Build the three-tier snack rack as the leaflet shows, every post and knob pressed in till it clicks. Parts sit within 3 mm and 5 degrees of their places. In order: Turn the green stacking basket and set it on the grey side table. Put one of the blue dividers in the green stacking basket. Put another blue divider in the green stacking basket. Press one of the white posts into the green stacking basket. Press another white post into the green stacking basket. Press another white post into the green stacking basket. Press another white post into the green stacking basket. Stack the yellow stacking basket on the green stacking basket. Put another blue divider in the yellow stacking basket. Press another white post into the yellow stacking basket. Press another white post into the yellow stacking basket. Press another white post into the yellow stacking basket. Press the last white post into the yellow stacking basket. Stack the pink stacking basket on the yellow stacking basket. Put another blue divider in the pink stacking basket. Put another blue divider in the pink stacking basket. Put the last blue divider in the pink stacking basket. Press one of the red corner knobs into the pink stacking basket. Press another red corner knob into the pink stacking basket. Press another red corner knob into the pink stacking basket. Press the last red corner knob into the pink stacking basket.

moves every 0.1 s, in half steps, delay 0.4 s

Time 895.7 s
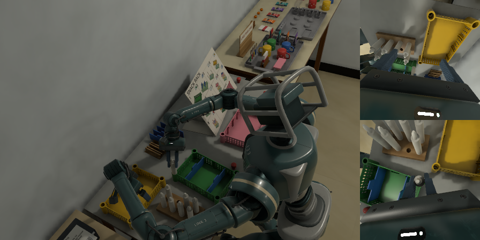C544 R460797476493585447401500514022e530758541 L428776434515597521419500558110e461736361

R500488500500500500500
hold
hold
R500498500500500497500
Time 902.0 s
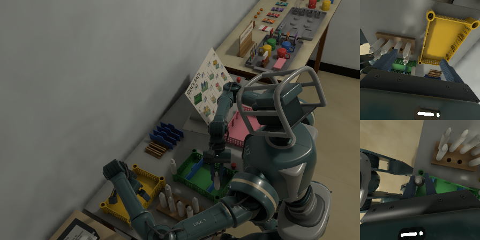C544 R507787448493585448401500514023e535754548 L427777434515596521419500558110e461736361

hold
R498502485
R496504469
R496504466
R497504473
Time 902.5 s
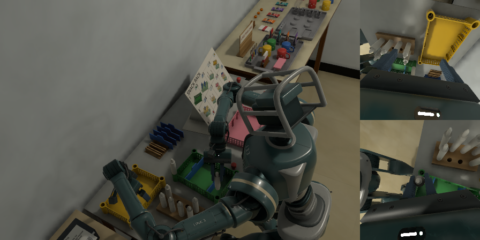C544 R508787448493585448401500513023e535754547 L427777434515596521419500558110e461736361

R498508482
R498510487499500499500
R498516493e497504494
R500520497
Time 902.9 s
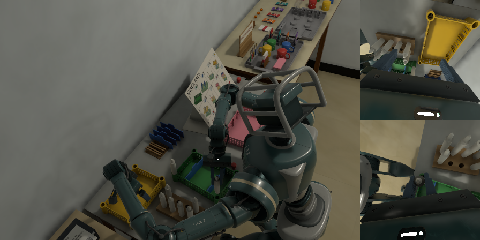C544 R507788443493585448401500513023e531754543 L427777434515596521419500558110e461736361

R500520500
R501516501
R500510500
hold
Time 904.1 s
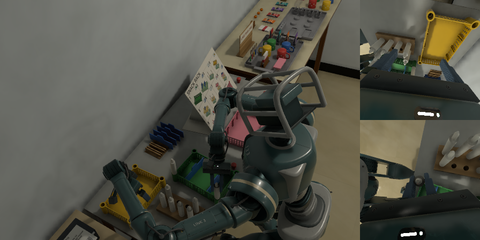C544 R506795439493585447401500513023e530757541 L427777434515596521419500558110e461736361

R500532500
R501536501506500497500
hold
hold
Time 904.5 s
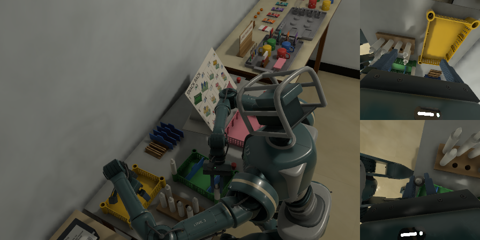C544 R506797440493585447401500513023e530758541 L427776434515596521419500558110e461736361

R500538500
hold
hold
hold
R500522500504500498500
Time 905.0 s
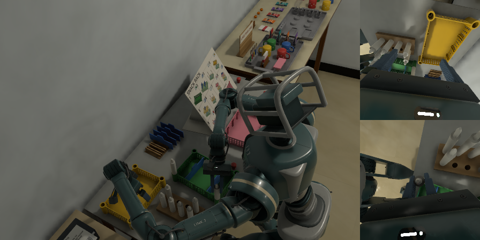C544 R506797439493585447401500514023e530758541 L427776434515597521419500558110e461736361

R500508500501500499500
R500498500
R500490500
hold
R500494500
R500498500501500501500
hold
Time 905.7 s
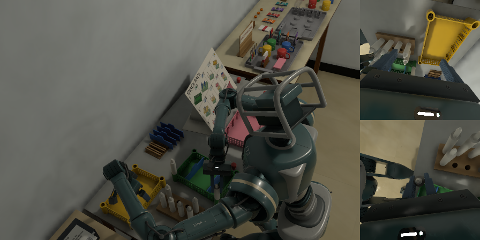C544 R506797440493585447401500513023e530758541 L427777434515596521419500558110e461737361

hold
R499504501
R499510501503500503511
hold
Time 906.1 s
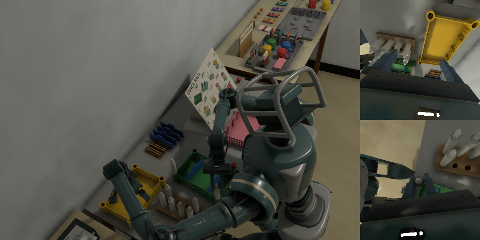C544 R507796439494584447401501514023e530758541 L427776434515596521419500558110e461736361

R501504501
hold
hold
hold
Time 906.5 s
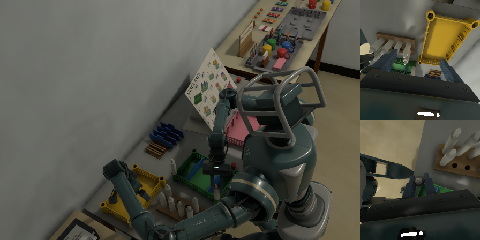C544 R506797439493585447401500514023e530758541 L427776434515596521419500558110e461736361

R500496500
R500482500
R500464500
R501446499
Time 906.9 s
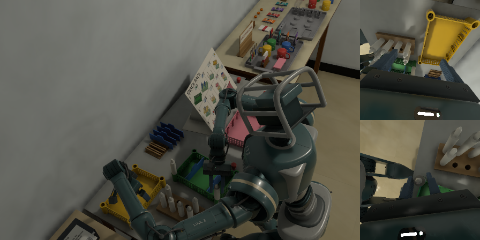C544 R506797440493585448401500514034e530758541 L427777434515596521419500558110e461736361

R497438497500498500500
R475454488500488500500
R451476480500476500500
R438498473500470500500
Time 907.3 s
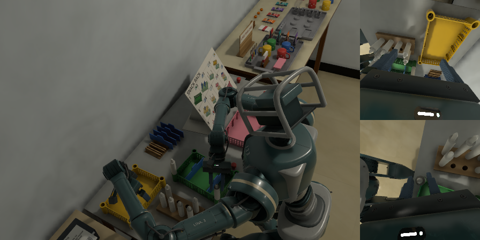C544 R506791440493585448401500514034e529756541 L427777434515596521419500558110e461736361

R436512472499470499500
R439520475499472499500
R447520478500476500500
R457516482501480501500
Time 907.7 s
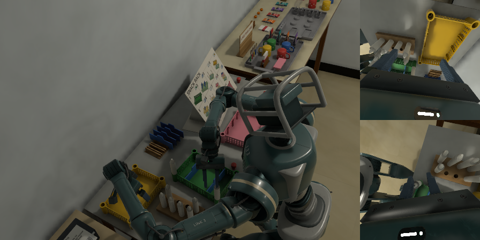C544 R499783436499585447400500501034e525751537 L427777434515596521419500558110e461736361

R468512487500486503500
R484506494499492501500
R496502499
hold
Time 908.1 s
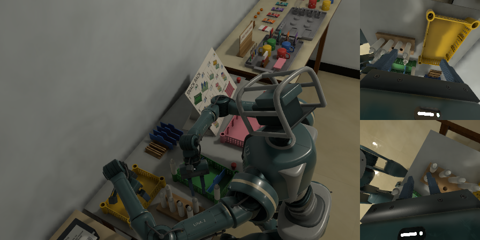C544 R487787431511585448402501481034e519754525 L427777434515596521419500558110e461736361

hold
hold
R500524500500502500500
R500550500
R500560500
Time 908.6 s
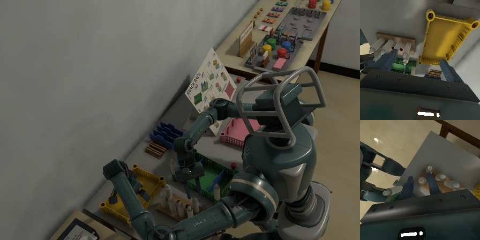C544 R484788430513585448403500476034e517754521 L427777434515596521419500558110e461736361

R499556501
R499546501
R500536500
R500518500
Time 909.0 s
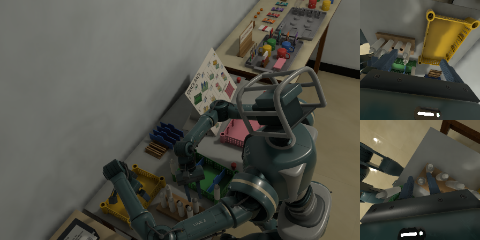C544 R484795430512585448403500477034e518757521 L427777434515596521419500558110e461736361

R500506500
hold
hold
R500500500500500500466
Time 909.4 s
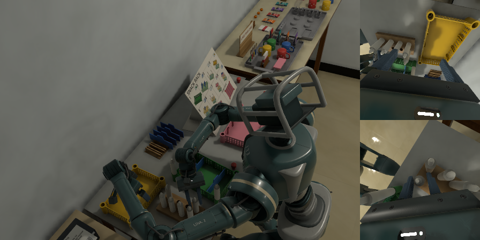C544 R484804430512585448403500477034e519762521 L427777434515596521419500558110e461736361

hold
hold
hold
R500494500
R500470500
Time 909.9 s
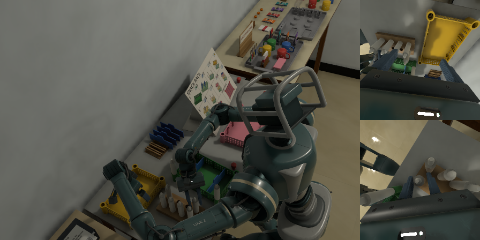C544 R484805430512585448403500477030e519763521 L427777434515596521419500558110e461736361

R503442500
R510420509500492500500
R522412523500486500500
R542430543500482500500
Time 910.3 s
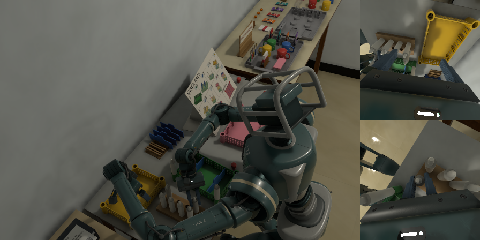C544 R484804430512585448403500477023e519763521 L427777434515596521419500558110e461736361

R558456561500482500500
R569482573500482500500
R573500577501482499500
R573510580500482497500
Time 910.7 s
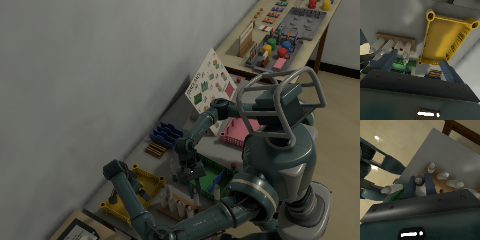C544 R486788432515585449404500472023e518755523 L427777434515596521419500558110e461736361

R573512580500482497500
R574514579501482499500
R574514579501482499500
R569512573501482499500
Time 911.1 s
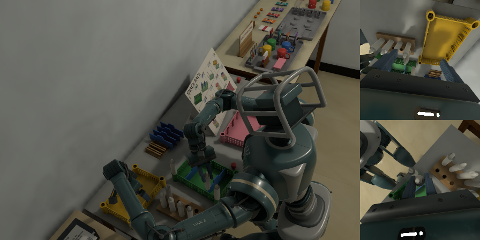C544 R500783447521585451408499460023e526754537 L427777434515596521419500558110e461736361

R560510565501484499500
R551508551501488499500
R537506537500492500500
R519504520500494500500
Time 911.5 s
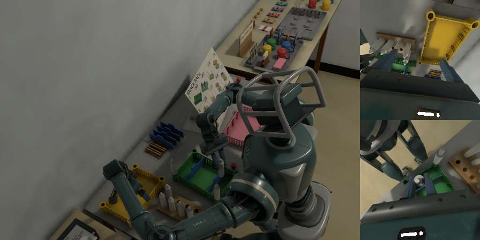C544 R516785464527585454415500448023e540758551 L427777434515596521419500558110e461736361

hold
hold
hold
hold
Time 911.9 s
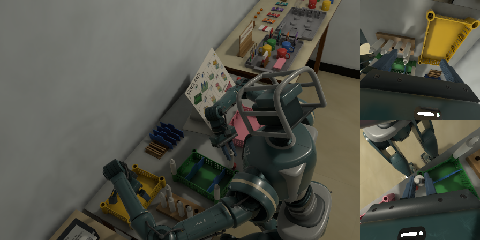C544 R527786476531585457420500440023e551760559 L427777434515596521419500558110e461736361

R507502490
R515506478e491498495
R516508477500502500500e493496496
R512508481e493502493
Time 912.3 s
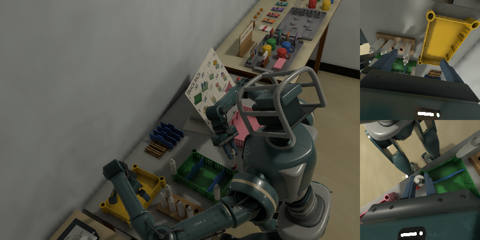C544 R528787477532585458420500439023e552760560 L427777434515596521419500558110e461736361

R508508485
R507512490
R504516496
R501520499
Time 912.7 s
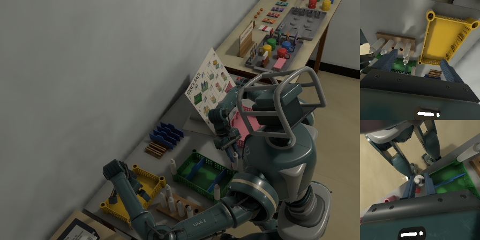C544 R530788473532585458420500440023e551759559 L427777434515596521419500558110e461736361

R500520500
R500518500
hold
hold
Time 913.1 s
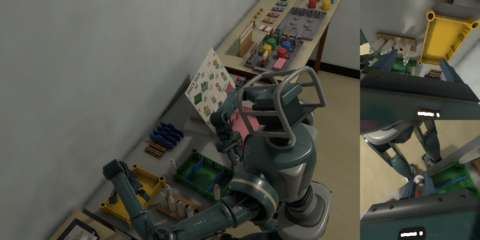C544 R531791471532585458420500440023e550761558 L427777434515596521419500558110e461736361

R500500500
hold
R500502500
R500510500
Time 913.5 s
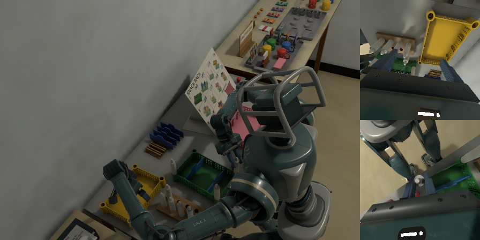C544 R532794471532585458420500440023e551763558 L427777434515596521419500558110e461736361

R500516500
R499518501
R499516501501500501500
R499518501
R497524500504500501500
R499530501506500503500
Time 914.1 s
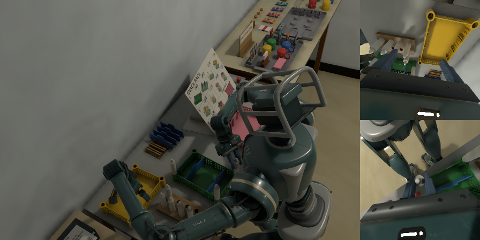C544 R532796471532585458420500440023e552764558 L427777434515596521419500558110e461736361

R499536501
hold
R499500501500500500500
hold
hold
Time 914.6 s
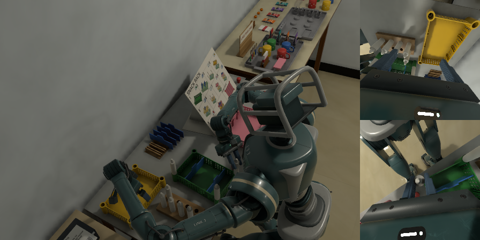C544 R532797471532585457420500440023e552765558 L427776434515596521419500558110e461736361

hold
hold
hold
hold
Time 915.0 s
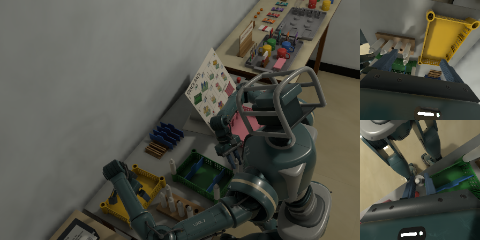C544 R531797471531585458420499440023e552765558 L427777434515596521419500558110e461736361

L500502500
hold
hold
hold
